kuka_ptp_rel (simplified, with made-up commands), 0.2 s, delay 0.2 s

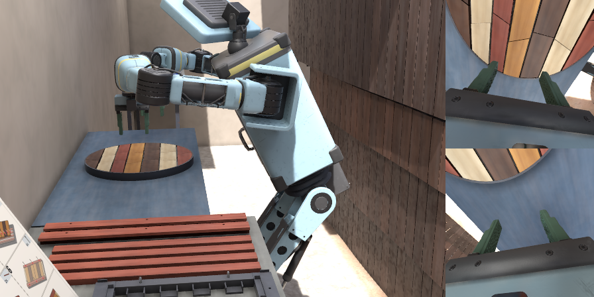R joints 121 69 -86 121 96 -96 -23, 419 -326 134, 0 0 -100, 97 -26 0, 70. L joints 125 18 -90 98 99 -92 170, 468 31 149, 0 -1 -100, -100 0 0, 75. Torso joints 416. Base. Camera 323 1853 583, -8 -96 -27, -100 9 -2

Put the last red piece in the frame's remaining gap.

END
